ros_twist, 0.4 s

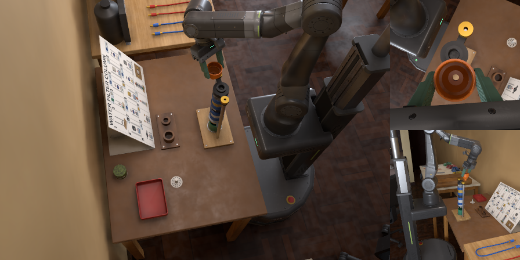R 334 -116 396, -21 36 -91, 87 50 0, 57. Base. Camera 579 608 1499, -11 -42 -90, -98 19 3

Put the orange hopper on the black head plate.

twist: {linear: {x: -0.038, y: 0.065, z: -0.001}, angular: {x: 0.00, y: 0.00, z: 0.00}}
gripper: {position: 0.046}
cmd_vel: {linear: {x: 0.000, y: 0.000}, angular: {z: 0.000}}
